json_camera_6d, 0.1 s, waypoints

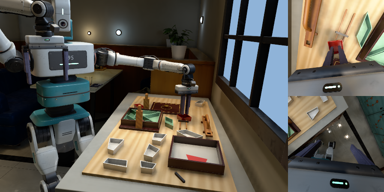R -380 -68 902, -4 96 28, -78 14 -61, 128. L 242 97 1357, -4 96 28, -94 6 -33, 19. Base. Camera 519, 4 -96 -27
{"right": {"position": [-0.380, -0.068, 0.902], "rotation": [0.622, 0.236, -0.746, -0.782, 0.145, -0.606], "gripper": 0.128}, "left": {"position": [0.242, 0.097, 1.357], "rotation": [0.331, 0.272, -0.904, -0.943, 0.058, -0.328], "gripper": 0.019}, "base": [0.000, 0.000, 0.000]}

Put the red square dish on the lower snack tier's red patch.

{"right": {"position": [-0.380, -0.068, 0.902], "rotation": [0.622, 0.236, -0.746, -0.782, 0.145, -0.606], "gripper": 0.128}, "left": {"position": [0.241, 0.112, 1.360], "rotation": [0.315, 0.268, -0.910, -0.949, 0.059, -0.311], "gripper": 0.019}, "base": [0.000, 0.000, -0.001]}
